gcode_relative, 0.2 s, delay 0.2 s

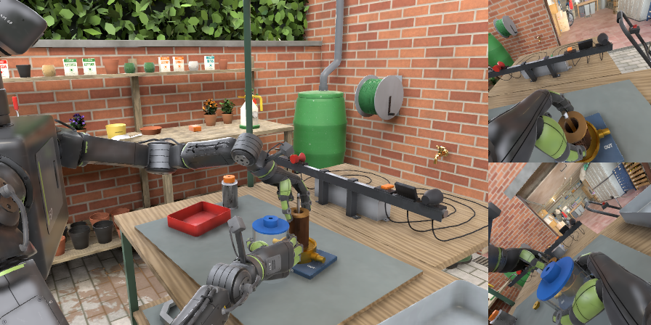R 537 1 135, 20 96 -17, 98 -21 0, 76, tips 15 1 124, 21 91 125, 4 92 125, -13 93 122, -28 91 108. L 652 101 152, 20 -29 -94, -83 -55 0, 63, tips 15 -5 125, 24 -82 125, 7 -83 126, -10 -40 66, -21 -39 59. Base. Camera 255 -746 540, 28 92 -26, 96 -29 -3

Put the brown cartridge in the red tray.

T1 G91 G1 X0.0 Y0.0 Z0.0 A0.0 B0.0 C0.0 S60.5
T2 G91 G1 X0.6 Y0.4 Z-0.2 A0.0 B0.0 C0.0 S52.4
T2 M100 (thumb) 0.0 -1.5 0.0
T2 M100 (index) 0.0 2.7 0.0
T2 M100 (middle) 0.0 -1.5 0.0
